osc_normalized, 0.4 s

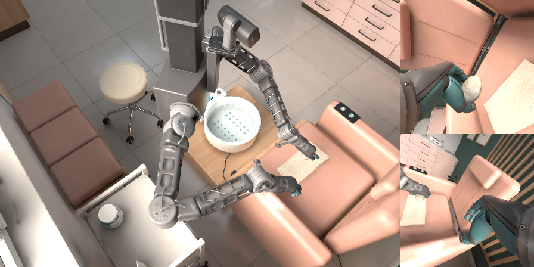R 503 -300 595, 17 6 -98, 93 32 18, 40, tips 15 19 124, 20 74 126, 4 75 125, -13 75 122. L 635 33 350, 41 41 -82, -81 57 -12, 45, tips 14 -15 124, 24 -75 125, 6 -75 125, -10 -43 55. Base. Camera 303 -788 1796, -15 46 -87, 96 29 -1

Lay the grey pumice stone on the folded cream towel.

[0.000, 0.000, 0.000, 0.000, 0.000, 0.000, 0.16, 0.000, 0.000, 0.000, 0.000, 0.000, 0.000, 0.000, 0.000, 0.000, 0.000, 0.000, 0.000, 0.087, 0.134, -0.534, 0.000, 0.000, 0.000, 0.37, 0.000, 0.000, 0.000, 0.000, 0.000, 0.000, 0.000, 0.000, 0.000, 0.000, 0.000, 0.000, 0.000, 0.000, 0.000]
